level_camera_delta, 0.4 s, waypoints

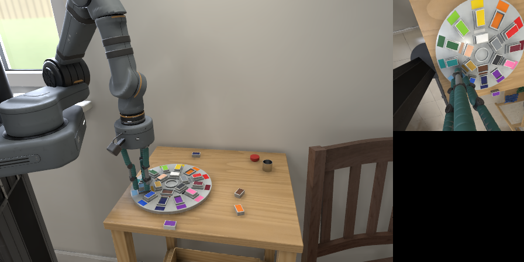R -178 460 672, 0 100 1, 95 0 32, 23. Base. Camera 500, -2 41 91, 100 4 0

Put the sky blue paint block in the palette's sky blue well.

R499507500499500500515 B500500500
